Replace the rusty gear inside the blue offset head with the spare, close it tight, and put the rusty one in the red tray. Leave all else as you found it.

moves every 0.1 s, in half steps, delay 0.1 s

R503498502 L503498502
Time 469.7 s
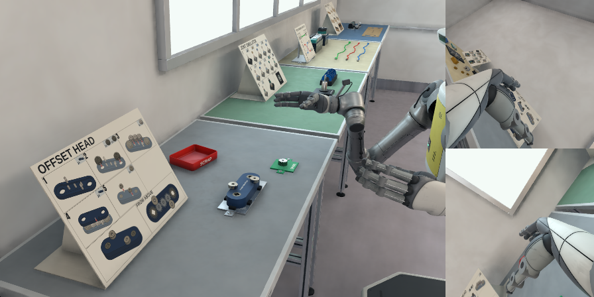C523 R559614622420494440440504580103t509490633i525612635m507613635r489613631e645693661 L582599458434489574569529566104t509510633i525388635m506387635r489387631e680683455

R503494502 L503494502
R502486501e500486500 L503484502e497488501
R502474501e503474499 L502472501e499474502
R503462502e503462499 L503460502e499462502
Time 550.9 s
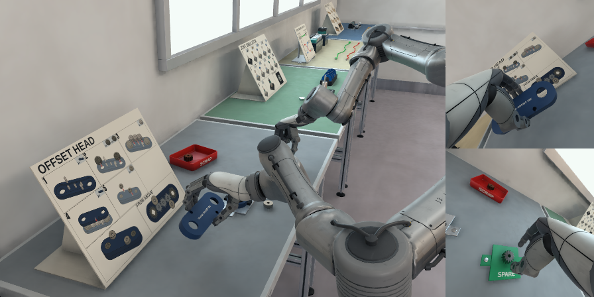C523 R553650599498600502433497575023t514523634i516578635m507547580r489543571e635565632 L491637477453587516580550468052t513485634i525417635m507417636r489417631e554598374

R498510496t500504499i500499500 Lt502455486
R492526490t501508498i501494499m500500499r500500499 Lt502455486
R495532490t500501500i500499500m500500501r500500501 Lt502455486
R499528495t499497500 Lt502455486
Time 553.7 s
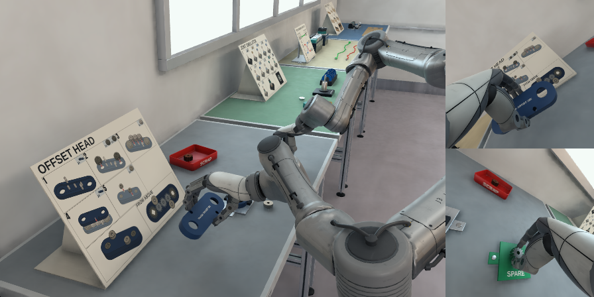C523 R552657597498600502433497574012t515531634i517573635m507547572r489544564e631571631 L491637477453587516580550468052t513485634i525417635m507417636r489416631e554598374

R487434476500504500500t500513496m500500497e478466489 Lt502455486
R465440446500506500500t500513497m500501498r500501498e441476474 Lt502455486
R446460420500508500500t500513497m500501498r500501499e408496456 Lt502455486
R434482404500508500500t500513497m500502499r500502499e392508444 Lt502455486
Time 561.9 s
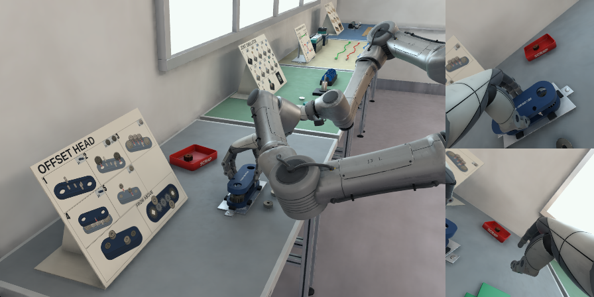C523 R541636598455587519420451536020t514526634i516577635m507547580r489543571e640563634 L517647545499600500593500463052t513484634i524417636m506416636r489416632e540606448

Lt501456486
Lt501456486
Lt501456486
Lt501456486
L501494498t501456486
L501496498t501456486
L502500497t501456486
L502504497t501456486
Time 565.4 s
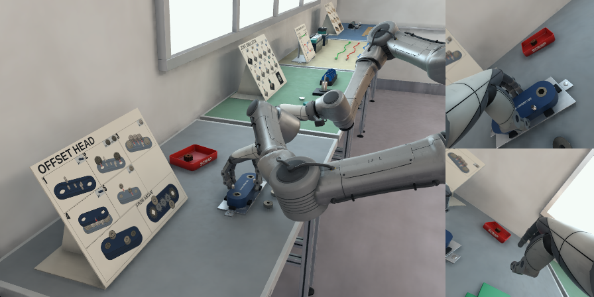C523 R541636597455587520420451535022t514524634i516578636m507547580r489543571e640563634 L517655545499600500593501463057t512487633i526414636m507414636r489414632e540606447

Lt499506500i499492499m500492499r500492500
L501486498t499507500i499490499m500491499r500490500
L501458498t499506500i499490500m500490500r500490500
R501500487499500497500 L499434486501500503500t499507500i500490500m500491500r500490500
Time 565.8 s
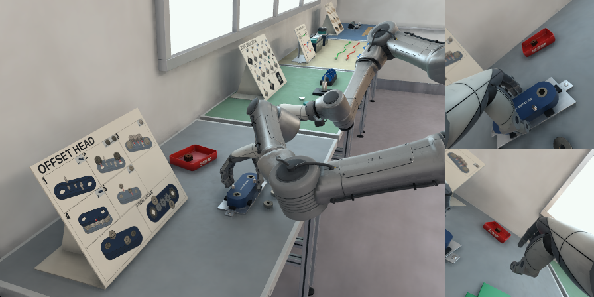C523 R541636597455587520420451535022t514524634i516578636m507547580r489543571e640563634 L517651545499600500593500463074t511494634i525404635m507404635r489403632e539604447

R502504462496498491500 L492424460503500507500i500494500
R499508432495496485500 L486434431504500512500i500498500m500498500r500497499e484478434
R498512410494496480500e430498476 L478454405507498516500r500501499e489490409
R497516397492494474500e419494467 L473470390507498519500e496494390
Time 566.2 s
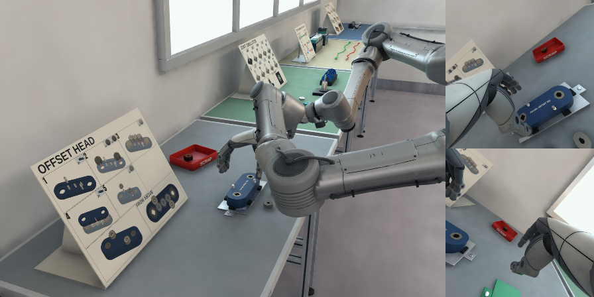C523 R541638587462591516416459535022t514524634i516578636m507547580r489543571e635564632 L514639535492600503593508463084t511499634i525398635m507399635r489397631e537599439

R497516393493492473500e416496461 L474474388506498520500e504494385
R501518395492492474500e417496456 L476474389506498520500e511492385
R501520398489494475500e419494453 L476476389506496520500
R500522407491494476500 L476476389507496519500
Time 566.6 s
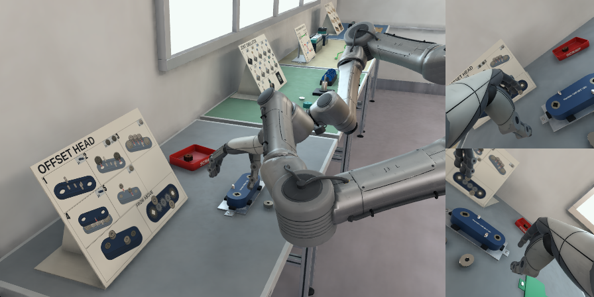C523 R541643562482598507407481532022t514524634i516578636m507547580r489543571e613563622 L507632508475596509590527466084t510499634i525399635m507399636r489398631e538597407

R498528422495494478500 L475476387507498519500
R499534441494494482500 L477476392506498520500
R500532458494496487500 L477476399506498520500
R501524475496498491500 L481480411506498518500
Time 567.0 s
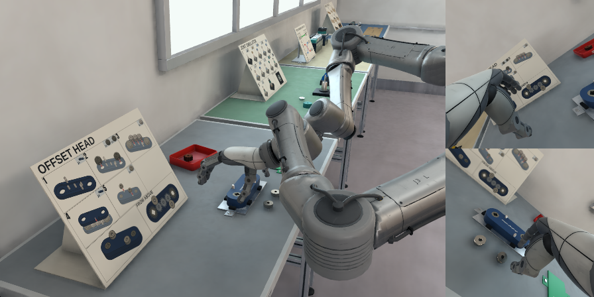C523 R541650548495600503404494529022t514524634i516578636m507547580r489543571e604565615 L501628487462592514586540469084t510499634i525399635m507399636r489398631e544593387

L485482425506498513500
R503502499 L490486447504498509500
L496494476
L500498496499500502500
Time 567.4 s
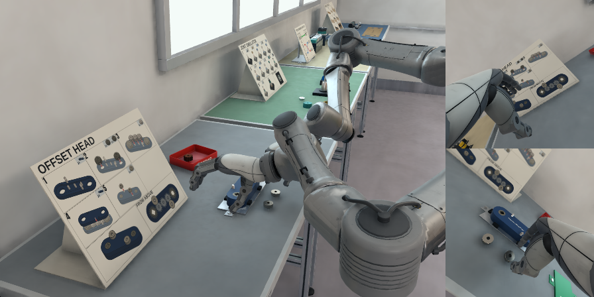C523 R541652546497600502404497528022t514524634i516578636m507547580r489543571e601567613 L497624473454587516583549472084t510499634i525399635m507399636r489398631e554587370

hold
R502498501
hold
hold
hold
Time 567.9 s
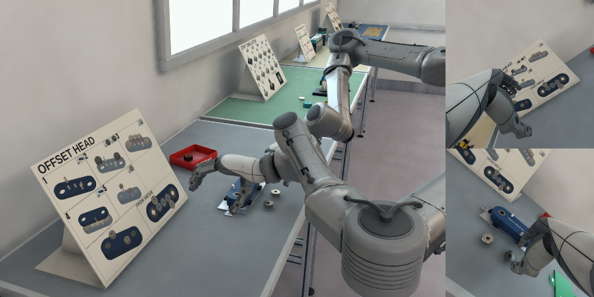C523 R541652546497600502404497528022t514524634i516578636m507547580r489543571e601567613 L497624473454587516582549471084t510499634i525399635m507399636r489398631e554587370

hold
R502500504 L501498505
hold
hold
hold
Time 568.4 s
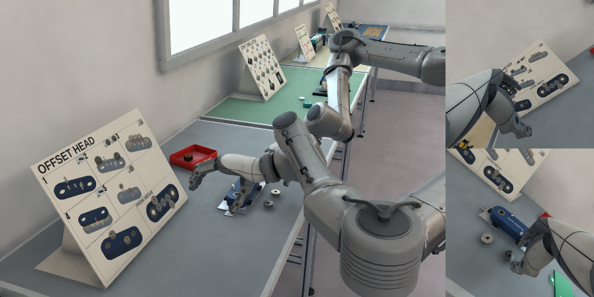C523 R541652546497600502404497528022t514524634i516578636m507547580r489543571e601567613 L497624474454587516582549471084t510499634i525399635m507399636r489398631e553587371

R500514493t500501500i500499500e490508494
R497532489498500499500t500506499i500494499m500500499r500500499e485522491
R498534492t500502500i500498500m500499500r500500501e490528489
R502526497t500504499i500496499r501500500e496524495
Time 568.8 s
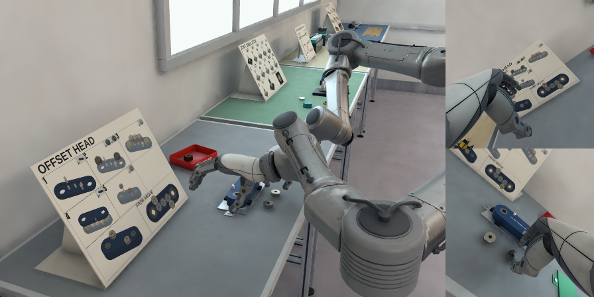C523 R540657545498600501404498528018t515526634i516575635m507547579r489543571e599570611 L497624474454587516582549471084t510499634i525399635m507399636r489398631e554587371

R503514499t500499500i500501500r500500501e497514498
hold
hold
R502496501
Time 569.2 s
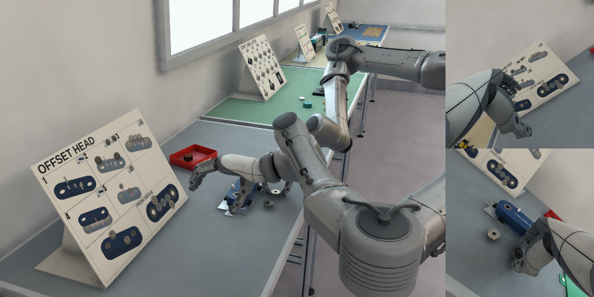C523 R540660545498600501404498529017t515527634i517575635m507547580r489543571e599572611 L497625474454587516582549471084t510499634i525399635m507399636r489398631e553588371

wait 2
Rt500501500
Rt501504500i500497500
hold
Ri500497500
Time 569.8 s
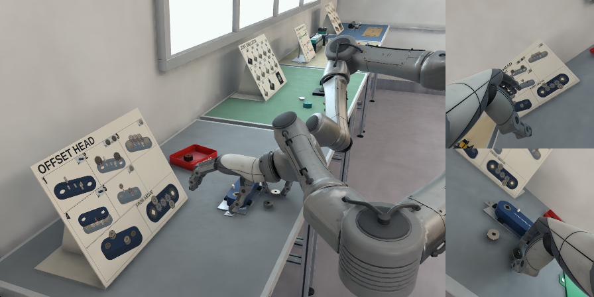C523 R540660545498600501404498528015t515529634i517574635m507546580r489543572e599572611 L497624474454587516582549471084t510499634i525399635m507399636r489398631e553588371

Rt501503500i500497500
Ri500497500
Rt500499500i500501500
Rt500504499i500495499m500501499r500500499
Rt500510497i501490497m500500497r500500497
Rt501513497i502487497m500500496
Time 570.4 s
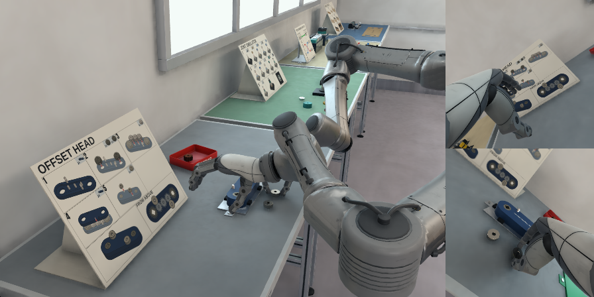C523 R540660545498600501404498528013t515530634i517572635m507547580r489543571e599572611 L497624474454587516582549471084t510499634i525399635m507399636r489398631e553588371

Rt501512497i502488497r500500497
Rt501513497i502488497m500500497r500500497
Rt500513497m500500497r500500497
Rt500513497m500500497r500500497
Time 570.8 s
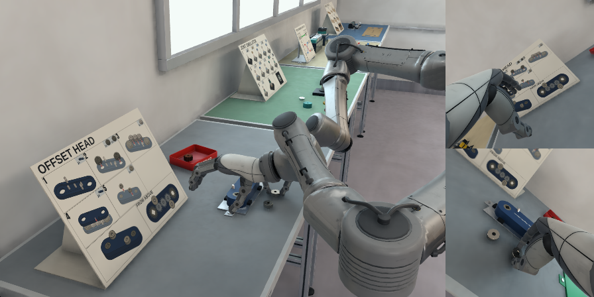C523 R540660545498600501404498528010t516532634i517570635m507547575r489543568e599572611 L497624474454587516582549471084t510499634i525399635m507399636r489398631e553588371

Rt500512497m500500497r500501497
R502494501499498502500t501512497m500500497r500501497
R502470501499496502500t501512497m500500497r500501497
R499444502500492500500t501512497m500500497r500501497
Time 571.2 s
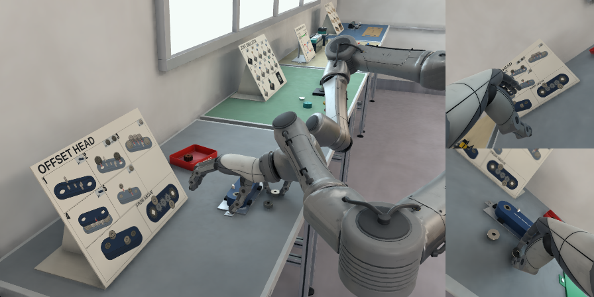C523 R540659545497600500404497528010t516532634i517570635m507547571r489544563e600570612 L497625474454587516582549471084t510499634i525399635m507399636r489398631e553588371

R484430504500488500500t501512497m500501498e512442507
R463436510500488500500t501512497m500501498r500501499e507444500
R447462514500488500500t501512497m500502499r500502499e500466496
R439490516500490500500t501512497e492490493
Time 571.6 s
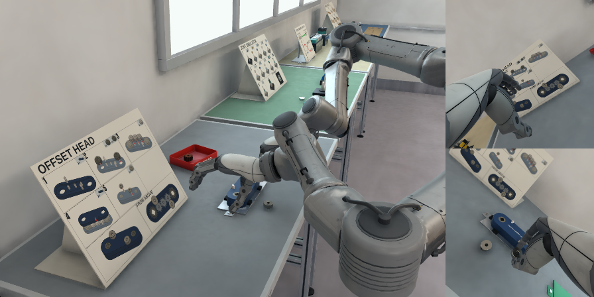C523 R536647546497600500402497521011t516532634i517570635m507548568r489545561e602561613 L497624474454587516582549471084t510499634i525399635m507399636r489398631e553588371

R450506514499492502500t501512497e489506491
R468510511t501512497
R487508506t501512497
Rt501512497
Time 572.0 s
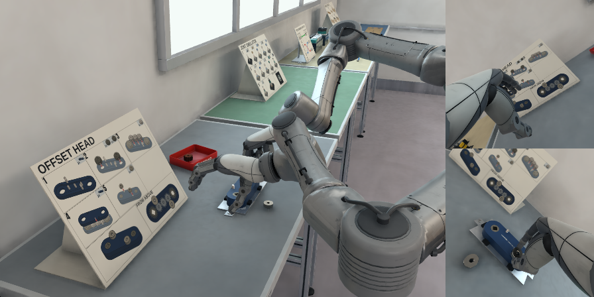C523 R525647549498600500401498515011t516532634i517570635m507549568r489547560e600560612 L497625474454587516582549471084t510499634i525399635m507399636r489398631e553588371

Rt501512497
Rt501512497
Rt501512497
Rt501512497
Rt501512497
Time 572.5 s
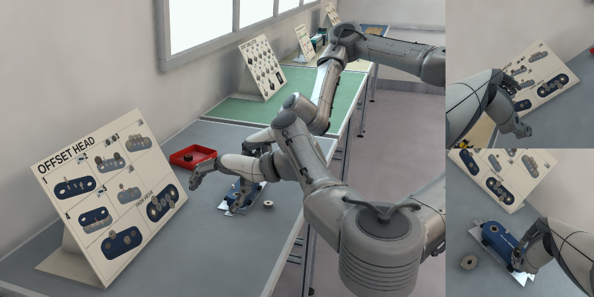C523 R524647549497600500401497515011t516532634i517570635m507549568r489547560e600561612 L497624474454587516582549471084t510499634i525399635m507399636r489398631e553588371

Rt501512497
Rt501512497
R503500502t501512497
R505502503501500498500t501512497
R503504502t501512497
R503506499t501512497
R503506499500512500500t501512497
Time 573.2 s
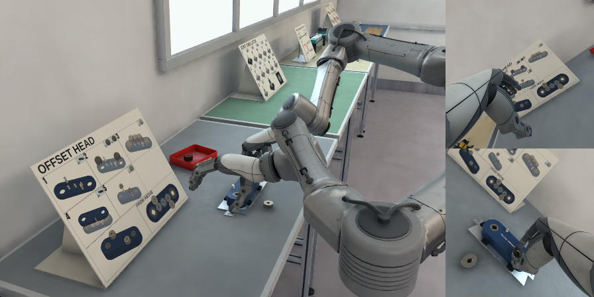C523 R525649549498600500401498515011t516532634i517570635m507549568r489547560e600562611 L497624474454587516582549471084t510499634i525399635m507399636r489398631e553588371

R503506502500526500500t501512497
R503502499502550501500t501512497e468512471
R503500499502572501500t501512497
R501500498502588501500t501512497e442512437
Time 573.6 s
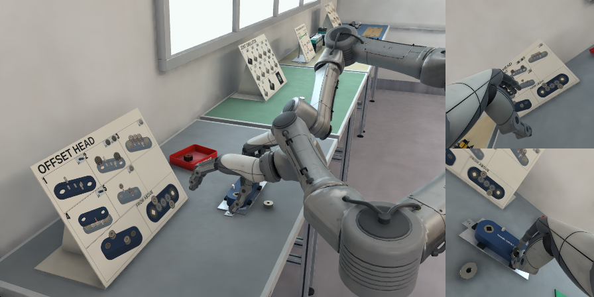C523 R525649549498600501409498542011t516532634i517570635m507549568r489547560e596564608 L497624474454587516582549471084t510499634i525399635m507399636r489398631e553588371

R502500497502592501500t501513497
R502500497503584499500t501513496 L502500501
R503500499501570498500e462518447
R503500499501542498500t501512496
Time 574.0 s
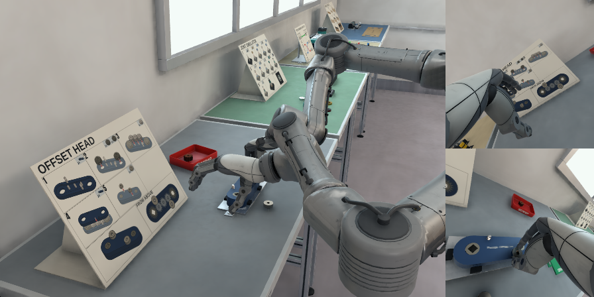C523 R525650549499600502452498588011t516532634i517571635m507549568r489547560e586568596 L497625474454587516582549471084t510499634i525399635m507399636r489398631e553588371

Rt501512497
hold
hold
R503500499502502501500t501509498i501490498
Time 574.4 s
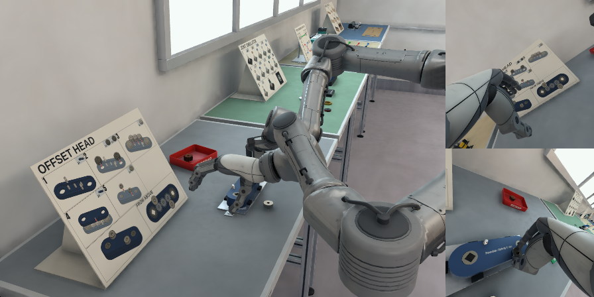C523 R525650549499600502463498593011t516532634i517571635m507549568r489547560e583568592 L497625474454587516582549471084t510499634i525399635m507399636r489398631e553588371

Rt500503499i500497499
R502500501500502500500t500499500i500500499
Ri500500499
Rt500499500i500501500
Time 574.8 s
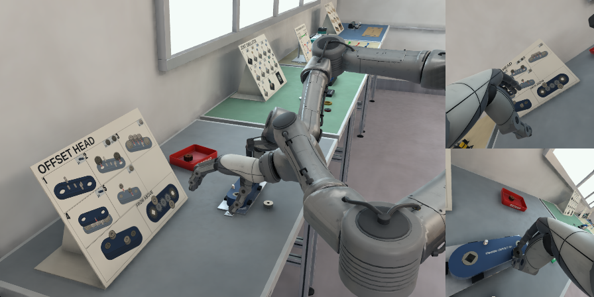C523 R525650549499600503464497593013t515531634i517572635m507549568r489547560e583569591 L497625473454587516582549471084t510499634i525399635m507399636r489398631e553588371

R505498499t500499500
R520498494500496500500
R531496491500494500500
R514496511500494500500i501498500
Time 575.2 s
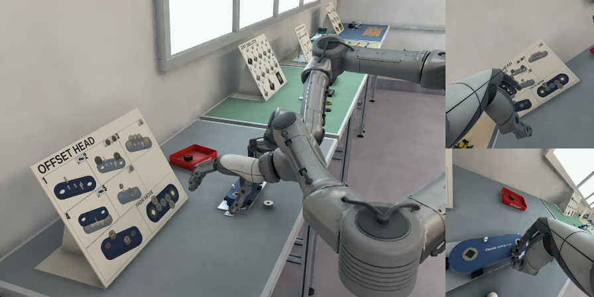C523 R527650548499600503463497593016t515530634i517576635m507549568r489547560e583569592 L497625474454587516582549471084t510499634i525399635m507399636r489398631e553588371

R486498534500496500500i501496500
R463500522498496499500t500499500m500500501r500499501
R455500496500496500500t500498500m500499505r500498505
R478498470501496503500e481498470
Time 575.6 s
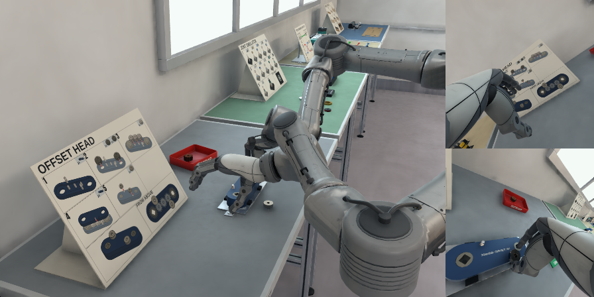C523 R524650551500600502459498591021t514523635i517573636m507549568r489546561e584569594 L497624474454587516582549471084t510499634i525399635m507399636r489398631e553588371

R512498461t501507499i499501500m500499504
R542498481500496500500m500499503r500499502
R550498510500496500500t500501500m500499505r500499504
R529500534498496499500
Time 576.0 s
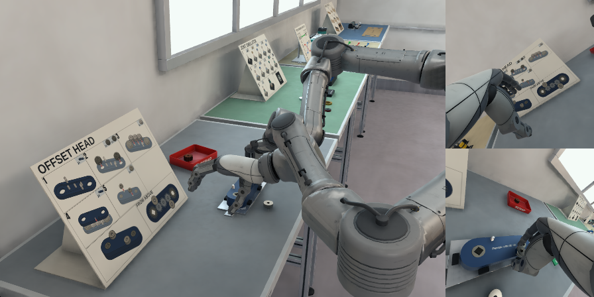C523 R527650547499600503457497590018t515529634i516581637m507547575r489544566e584568593 L497625474454587516582549471084t510499634i525399635m507399636r489398631e553588371

R494498541498496499500t500499500i500491498
R463498519500496500500i500496499
R454500491i500499500m499500502r500500502
R479498469500498500500i500501501
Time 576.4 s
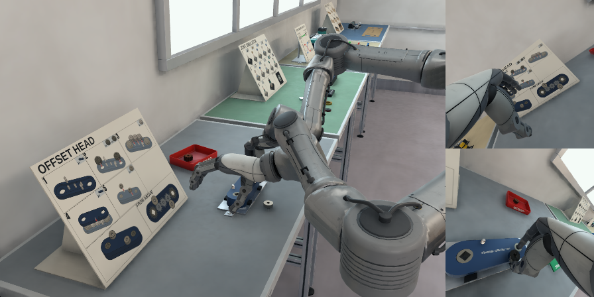C523 R523650551499600503454497589021t514522634i517573635m507547577r489544569e585568595 L497624474454587516582549471084t510499634i525399635m507399636r489398631e553588371

R516498463500496500500t501506500e488496481
R544498482501496503500
R551498512499496502500
R526500534498496499500t500499500i499495499
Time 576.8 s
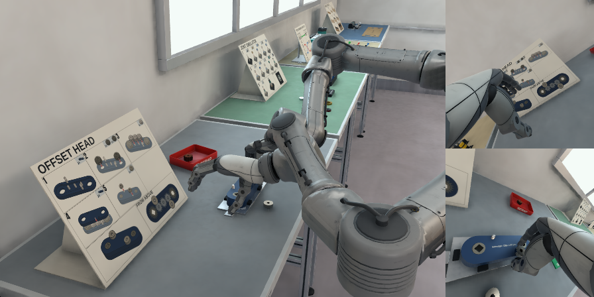C523 R526650546498600503452496587019t515528634i517581637m506547579r489544570e583568592 L497625473454587516582549471084t510499634i525399635m507399636r489398631e553588371

R490500540500496500500t500499500i500491498
R461498518500496500500i500496499r500499501
R456500487i500499500m500500501
R481498465500498500500
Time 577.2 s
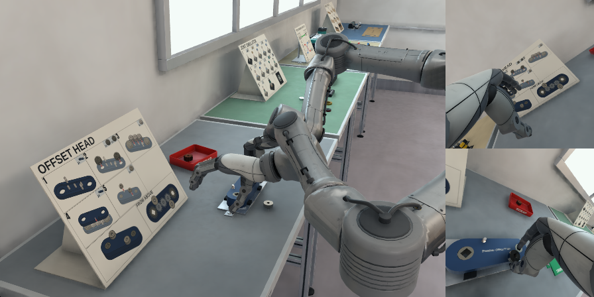C523 R522650550499600502449498586022t514522635i517573635m506547579r489543571e585568595 L497624474454587516582549471084t510499634i525399635m507399636r489398631e553588371

R518498462502496501500t501507499e486498477
R544498485499496502500t501503500
R549496516499496502500t500501500
R524500538500496500500
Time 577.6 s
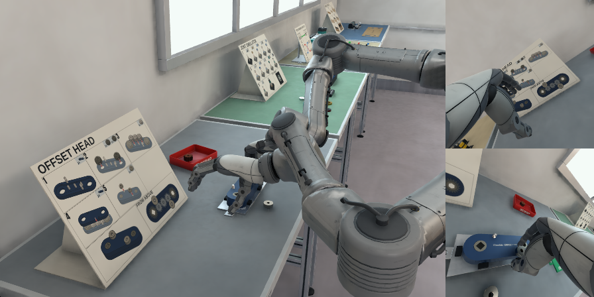C523 R526650546498600503446497584019t515528634i517581637m506547580r489543571e584567593 L497625473454587516583549471084t510499634i525399635m507399636r489398631e553588371

R488500539500496500500i499492498
R463500515
R457498486500496500500i500499500
R483498466500496500500i500501500e479500469
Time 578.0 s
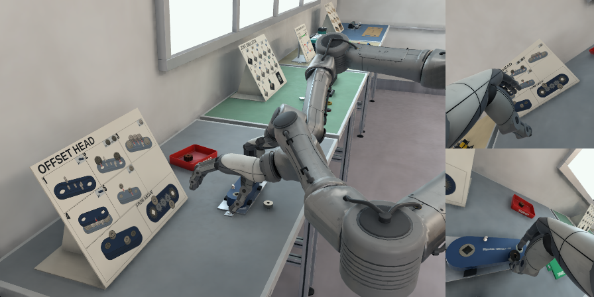C523 R523650551499600503444497583021t514522635i516573635m507547580r489543571e587567597 L497624474454587516582549471084t510499634i525399635m507399636r489398631e553588371

R519498465500496500500t501506499
R545498488
R548496517499496502500
R522500537t500499500i499495500
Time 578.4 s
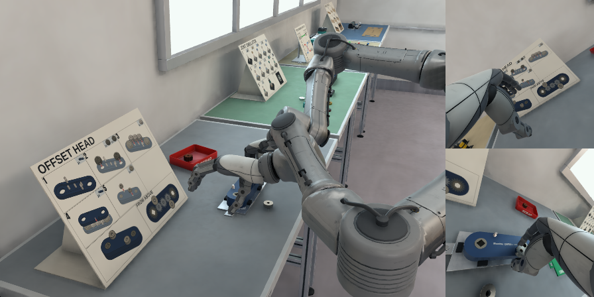C523 R526650546498600503441497581019t515528634i517581636m507547580r489543571e585567595 L497625473454587516582549471084t510499634i525399635m507399636r489398631e553588371

R486500538500496500500t500499500i500492499
R459498513i500496500
R457498483500496500500i500499500e478500468
R487498464500496500500t501504500
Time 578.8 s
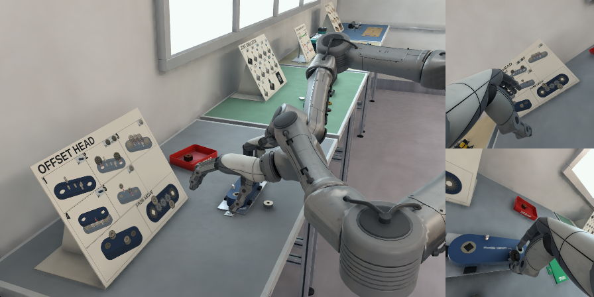C523 R523650551499600502439497579022t514522635i516574635m507547580r489543571e588567598 L497624474454587516582549471084t510499634i525399635m507399636r489398631e553588371

R522498464500496500500t501507499
R545496492
R550498518499496502500t500501500
R537500520
